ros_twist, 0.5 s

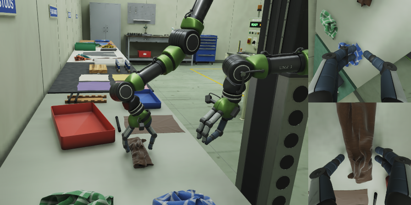R 446 -19 844, 1 0 -100, 100 2 1, 73, tips 0 -46 145, 12 45 147, -12 44 147. L 271 206 971, 58 13 -81, -71 -41 -57, 17, tips 0 17 146, 12 -16 146, -12 -16 147. Base. Camera 609 937 1316, -21 -93 -29, -98 21 4

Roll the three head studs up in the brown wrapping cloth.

right_twist: {linear: {x: 0.000, y: 0.001, z: -0.005}, angular: {x: 0.00, y: 0.02, z: 0.00}}
right_gripper: {position: 0.073}
right_thumb: {thumb_x: 0.000, thumb_y: 0.000, thumb_z: 0.000}
right_index: {index_x: 0.000, index_y: 0.000, index_z: 0.000}
right_middle: {middle_x: 0.000, middle_y: 0.000, middle_z: 0.000}
left_twist: {linear: {x: 0.000, y: 0.000, z: 0.000}, angular: {x: 0.00, y: 0.00, z: 0.00}}
left_gripper: {position: 0.017}
left_thumb: {thumb_x: 0.000, thumb_y: 0.000, thumb_z: 0.000}
left_index: {index_x: 0.000, index_y: 0.000, index_z: 0.000}
left_middle: {middle_x: 0.000, middle_y: 0.000, middle_z: 0.000}
cmd_vel: {linear: {x: 0.000, y: 0.000}, angular: {z: 0.000}}
